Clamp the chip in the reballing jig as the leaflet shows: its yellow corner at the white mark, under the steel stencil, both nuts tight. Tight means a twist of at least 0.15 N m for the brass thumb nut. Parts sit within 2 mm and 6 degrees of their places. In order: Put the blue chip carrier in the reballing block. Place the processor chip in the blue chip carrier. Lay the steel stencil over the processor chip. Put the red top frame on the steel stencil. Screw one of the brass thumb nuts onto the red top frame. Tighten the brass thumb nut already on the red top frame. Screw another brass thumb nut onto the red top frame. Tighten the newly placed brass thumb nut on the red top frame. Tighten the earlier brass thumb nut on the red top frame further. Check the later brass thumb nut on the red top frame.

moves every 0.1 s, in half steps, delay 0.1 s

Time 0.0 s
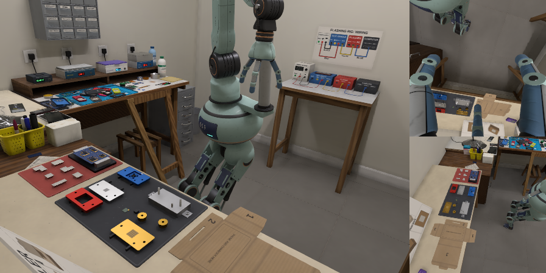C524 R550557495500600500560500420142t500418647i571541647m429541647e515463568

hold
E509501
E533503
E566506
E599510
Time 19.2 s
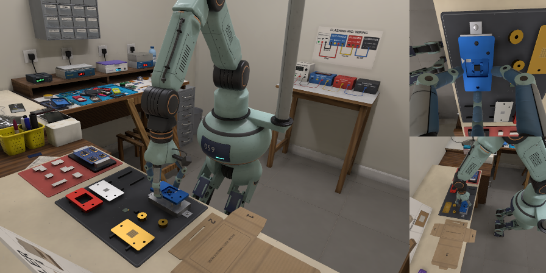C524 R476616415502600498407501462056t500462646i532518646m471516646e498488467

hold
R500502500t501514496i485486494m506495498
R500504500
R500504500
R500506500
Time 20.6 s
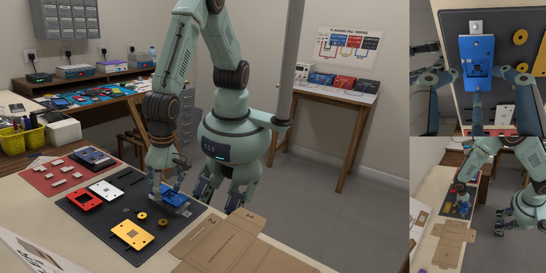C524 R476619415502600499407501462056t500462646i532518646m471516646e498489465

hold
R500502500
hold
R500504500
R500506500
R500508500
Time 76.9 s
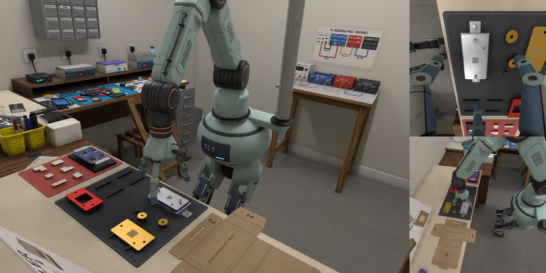C524 R475612414500600500409500460142t500421647i570540647m430540647e499486468

Rt500499500
hold
R496500500t500514501i490494500m510494500
R484500499t500513500
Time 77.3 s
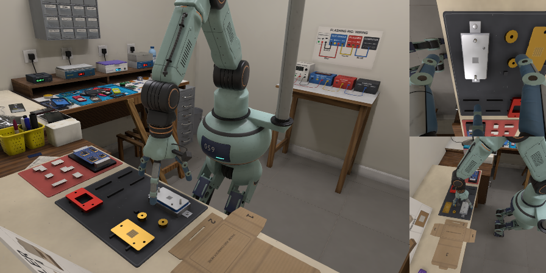C524 R475612414500600500409500460142t500417647i571541647m429541647e499486468

R468498499t500510499i491495499m509495499
R452498498t500506499i492495499m508495499
R438500497t500506500i491495500m509495500
R428500495t500506500i490494500m510494500
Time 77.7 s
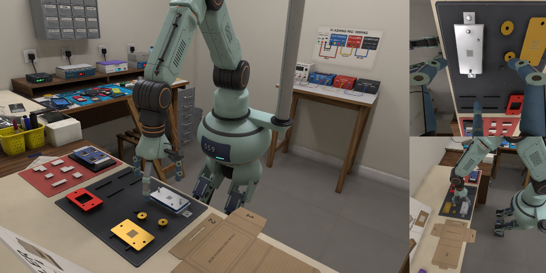C524 R468612414500600500409500460119t500432647i558534647m442533647e497488468

R423498495t500506500i490494500m510494500
R422498494t500507500i490494500m510495500
R423502492t500508500i496498500m504498500
R423506495t500508500i496498500m504498500
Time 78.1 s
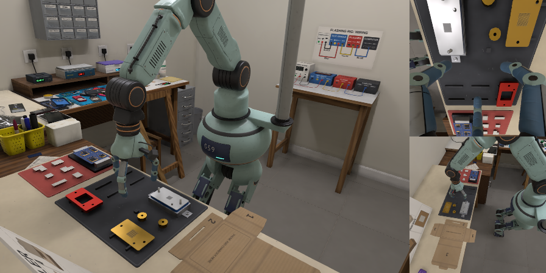C524 R452611413501600500409501460095t500440647i546526647m454526647e489492467

R426510499t500508500
R427514500t500499500i494497500m505497500
R426514499t500501500i499499500m501499500
R424514498t500503500i497498500m503498500
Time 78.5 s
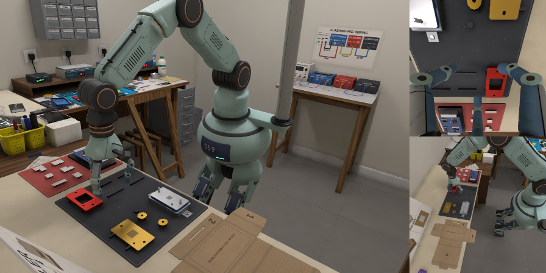C524 R436613412501600500409501460083t500448647i542524647m458524647e481500466

R431516498t500510499i491495498m509495498
R442522499t500502500i501501500m499501500
R457524502t500499500
R474522500
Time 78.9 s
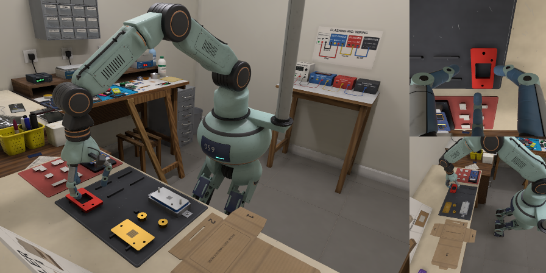C524 R421617412501600500408501460071t500454646i536521646m464521646e473510465

R486516501
hold
hold
hold
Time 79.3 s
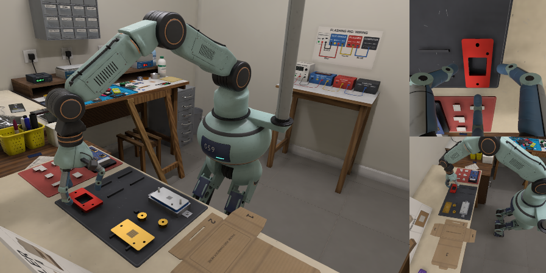C524 R417621412500600500409500460081t500451647i541524647m458524647e470514464

R500504500
R500508500
R499510502
R501512503
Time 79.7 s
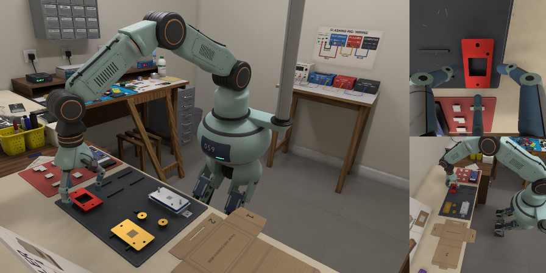C524 R417621412500600500409500460081t500451647i542524647m458524647e470514464

R499514502
R499514502
R500512500
R500508500
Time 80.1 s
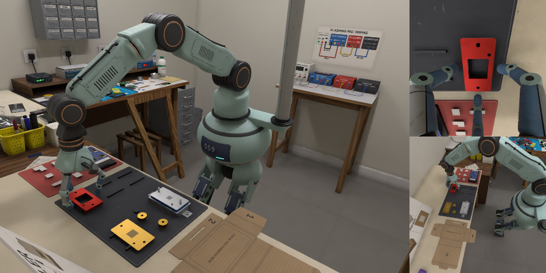C524 R417624412500600500408500460081t500451647i542524647m458524647e469516464

hold
hold
hold
Rt500512500i490494500m510494500
hold
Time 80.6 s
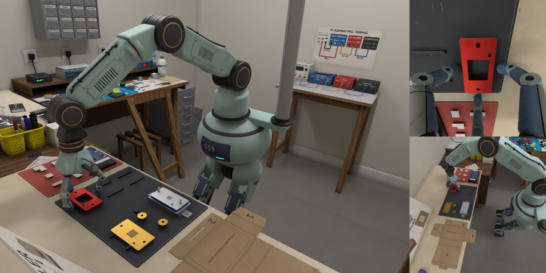C524 R416625412500600500408500460081t500451647i542524647m458524647e469516464

Rt500512500i490494500m511494500
Rt500501500i499499500m501499500
Rt500504499i494496498m504497498
Rt500508497i489493496m509494496
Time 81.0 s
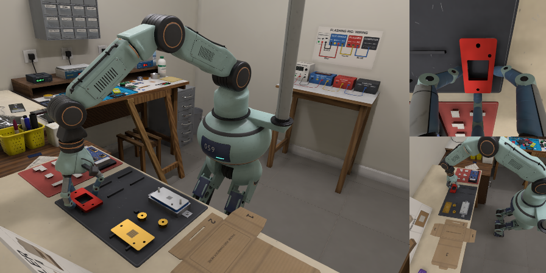C524 R417625412500600500409500460061t500462647i534520647m468519647e469516464

Rt500511497i486491496m512493496
hold
Rm510495497
Ri489491496
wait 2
R502490501
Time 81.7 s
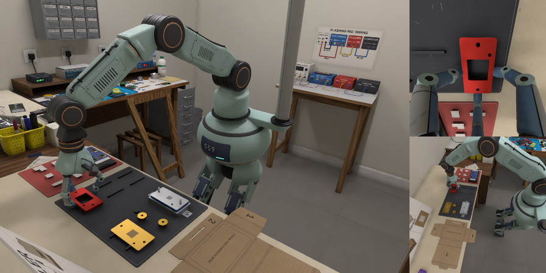C524 R416625412500600500408500460057t500463646i532519646m470517645e469516464

R503478502499498497500
R511468502
R519464500
R535462500
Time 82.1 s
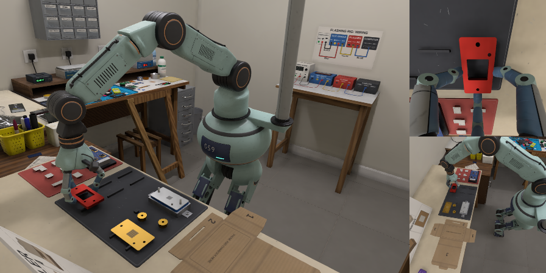C524 R418621412501600500409501459057t500463646i532519646m470517645e470513465

R547466500i489490496m509495498
R557476500
R563486501
R564492502
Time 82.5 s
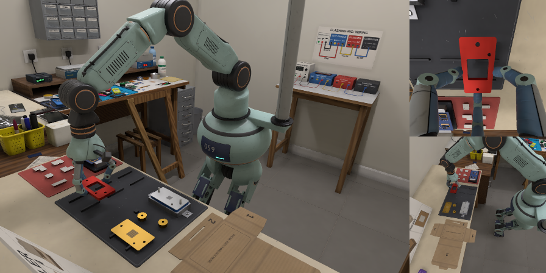C524 R427614413501600500409501459057t500463646i532519646m471517645e476504466

R566494503
R566494503
R569494502
R572498502i489489496m508495498
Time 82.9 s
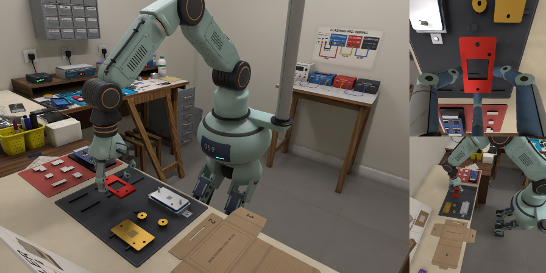C524 R442613413501600500409501459057t500463646i532519646m471517646e484497467

R571500503
R570502505
R567502506
R565502505499500497500
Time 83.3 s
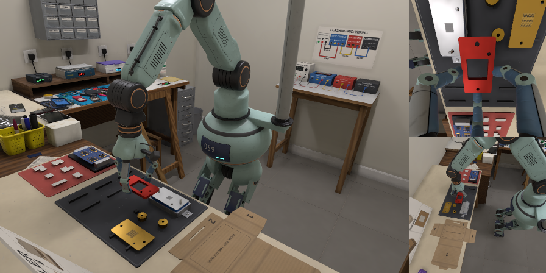C524 R457613414501600500409501459057t500462646i532518646m471517646e491491468

R563502504
R557506502
R548510502
R535512500
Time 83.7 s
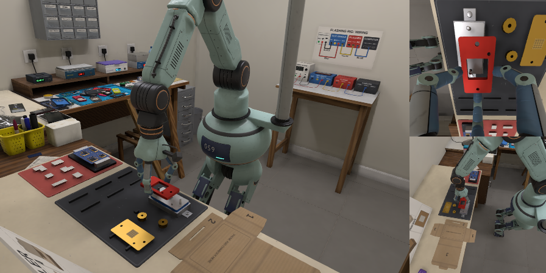C524 R472614415502600499409501459056t500462646i532518646m471517646e498488468

R523510500
R511506502
Rt500511497i490489496m506495498
R500500500
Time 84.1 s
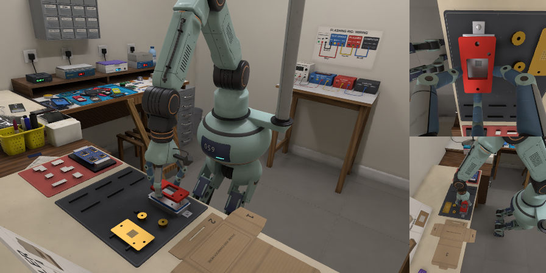C524 R476616415502600499409501459056t500462646i532518646m471517646e499488467

hold
hold
R499502497
R499504497500502500500
R501504498500504500500
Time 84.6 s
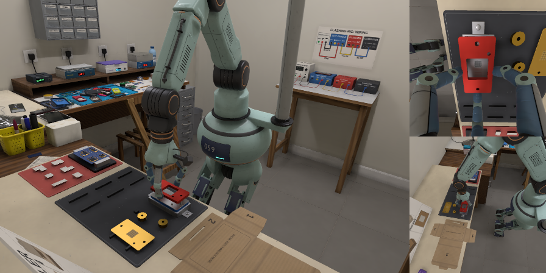C524 R476616415502600499409502459057t500462646i533518646m471516646e498488467

R501504498
R500502500
hold
hold
hold
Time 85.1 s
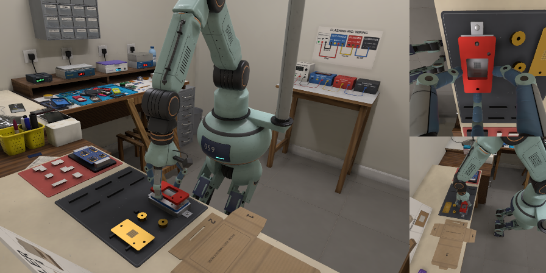C524 R476617415502600499408501461057t500462646i533518646m471516646e498488466

R499500502
R499502502
R500504500t500512497m505496499
R500506500
R500506500
